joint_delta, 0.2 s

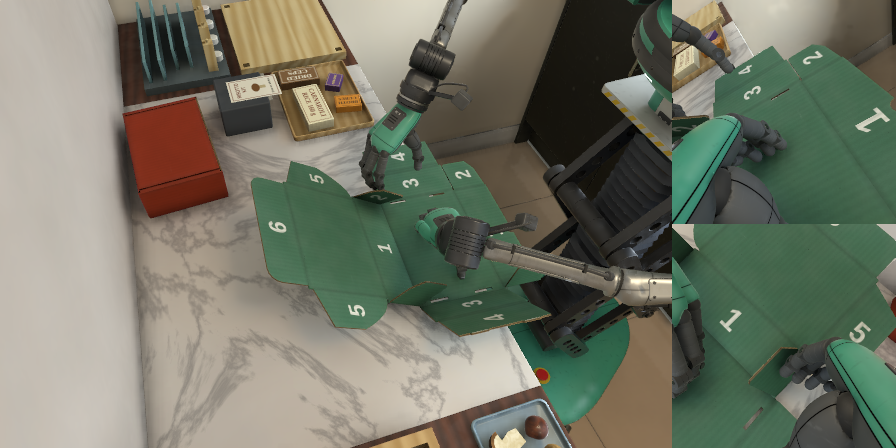R joints 60 52 -76 106 54 -54 47, 481 -127 73, -14 15 -98, 96 25 -10, 77, tips 15 0 124, 21 91 126, 4 93 125, -12 94 122, -27 95 107. L joints 46 24 -56 74 87 -75 -59, 433 27 17, -19 -2 -98, 7 100 -4, 90, tips 17 8 124, 21 -96 126, 5 -98 125, -12 -99 122, -28 -98 106. Torso joints 356. Base. Camera 795 482 779, -18 -59 -79, -96 29 0

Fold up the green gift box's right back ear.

R506412480475395418589501t500500500i501500500m500500500r500500500l500500500 L492496501481506504481485t498493501i500500500m499502501r500500500l500499500 B500500500
